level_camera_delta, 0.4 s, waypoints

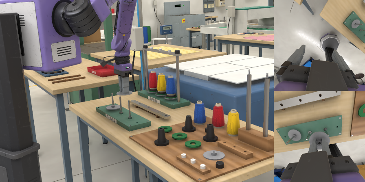R -80 392 1565, 0 100 -1, 48 -1 -88, 19. L -473 171 1760, 0 100 0, 81 0 -59, 94. Base. Camera 534, -1 25 97, 100 6 0

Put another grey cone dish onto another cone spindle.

R476519547501500500494 L500500500500500500500 B500500500
